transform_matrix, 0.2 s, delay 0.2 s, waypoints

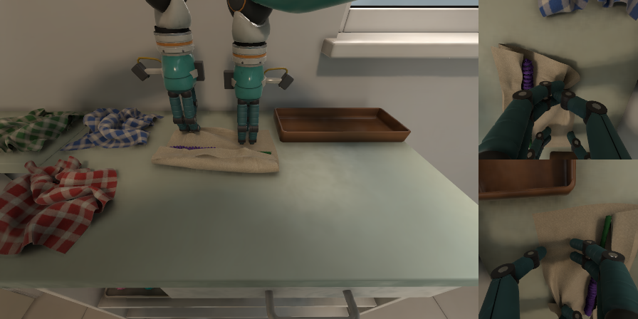R 548 -18 817, 1 0 -100, -100 1 -1, 36, tips 0 -27 146, 12 26 147, -12 26 147. L 541 106 835, 0 1 -100, 100 -1 0, 0, tips 0 -1 140, 12 1 143, -12 1 143. Base. Head 0 42. Camera 192 0 1050, 74 0 -67, 0 -100 0
right matrix: -0.010 -1.000 0.005 0.548 -1.000 0.010 -0.001 -0.018 0.001 -0.005 -1.000 0.817; gripper: 0.036; thumb: 0.000 -0.027 0.146; index: 0.012 0.026 0.147; middle: -0.012 0.026 0.147
left matrix: 0.014 1.000 -0.002 0.541 1.000 -0.014 0.005 0.106 0.005 -0.002 -1.000 0.835; gripper: 0.000; thumb: 0.000 -0.001 0.140; index: 0.012 0.001 0.143; middle: -0.012 0.001 0.143
base: 0.000 0.000 0.000
head: -0.002 0.733

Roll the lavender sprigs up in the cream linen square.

right matrix: -0.011 -1.000 0.016 0.548 -1.000 0.011 -0.001 -0.018 0.001 -0.016 -1.000 0.814; gripper: 0.022; thumb: 0.000 -0.015 0.142; index: 0.012 0.018 0.144; middle: -0.012 0.018 0.144
left matrix: 0.014 1.000 0.004 0.542 1.000 -0.014 0.005 0.106 0.006 0.004 -1.000 0.834; thumb: 0.000 -0.014 0.132; index: 0.012 0.013 0.137; middle: -0.012 0.012 0.136
